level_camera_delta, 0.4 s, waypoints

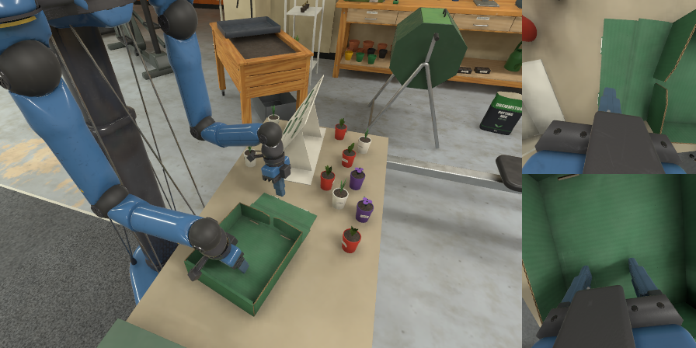R -100 754 486, 19 94 29, 84 0 -55, 70. L 49 707 727, 15 98 -11, -62 1 -79, 0. Base. Camera 1573, -2 65 76, 100 3 0

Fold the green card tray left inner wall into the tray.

R500510499500500500499 L525527535500490502501 B500500500
